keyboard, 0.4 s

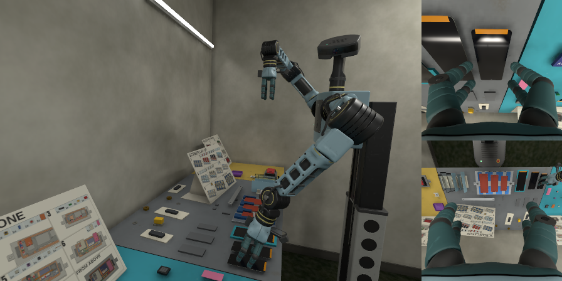R 272 -52 1110, 0 100 0, -31 0 -95, 112, tips 19 -66 131, 19 66 131, -19 66 131, -19 -66 131. L 129 480 694, -34 93 12, -31 0 -95, 61, tips 18 39 131, 19 -39 131, -19 -38 131, -19 39 131. Base. Camera 521, 0 15 99, 100 -2 0

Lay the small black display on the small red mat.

R> d1 L> a3 f13 w1 x1
